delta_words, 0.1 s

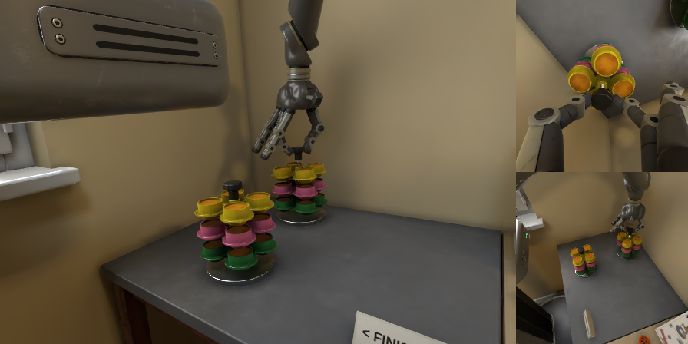R 100 121 830, -5 99 13, -95 0 -31, 29, tips 0 -28 176, 30 106 172, 0 25 178, -30 109 170. Camera 324, -2 22 98, 100 8 0

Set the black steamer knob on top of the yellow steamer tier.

R left 1 down 4 close 15t500511497i500503498m500484495r500500500
